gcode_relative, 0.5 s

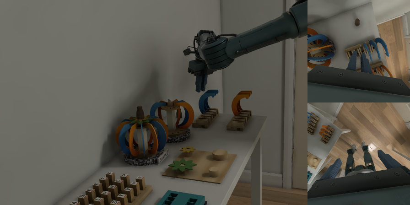R 345 -72 406, 0 0 -100, 0 -100 0, 110. L 544 321 146, 23 2 -97, 10 -100 0, 13. Base. Camera -688 1134 518, 87 -42 -27, -46 -89 -8

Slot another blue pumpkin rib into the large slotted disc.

T2 G91 G1 X17.0 Y-29.1 Z-4.3 A-0.1 B0.8 C28.8 S13.2
